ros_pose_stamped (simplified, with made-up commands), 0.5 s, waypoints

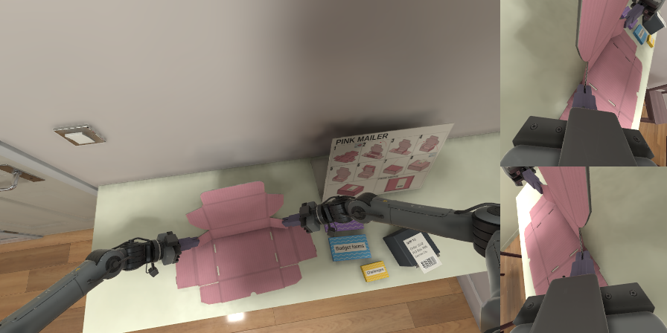R 323 -172 56, 8 77 -63, 85 -38 -36, 2. L 323 168 56, 8 -78 -62, -85 -38 37, 2. Base. Head -12 68. Camera 216 -12 927, 37 -8 -92, -21 -98 0
right_pose: {position: {x: 0.3228, y: -0.1724, z: 0.0555}, orientation: {x: -0.794, y: -0.428, z: -0.242, w: 0.357}}
right_gripper: {position: 0.0015}
left_pose: {position: {x: 0.3227, y: 0.1681, z: 0.0556}, orientation: {x: 0.794, y: -0.426, z: 0.243, w: 0.361}}
left_gripper: {position: 0.0015}
base: {forward: 0.0000, left: 0.0000, turn_left: 0.000}
head: {pan: -0.208, tilt: 1.179}

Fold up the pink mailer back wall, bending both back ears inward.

right_pose: {position: {x: 0.3231, y: -0.1728, z: 0.0497}, orientation: {x: -0.607, y: -0.637, z: -0.358, w: 0.313}}
right_gripper: {position: 0.0000}
left_pose: {position: {x: 0.3231, y: 0.1752, z: 0.0501}, orientation: {x: 0.608, y: -0.636, z: 0.358, w: 0.313}}
left_gripper: {position: 0.0000}
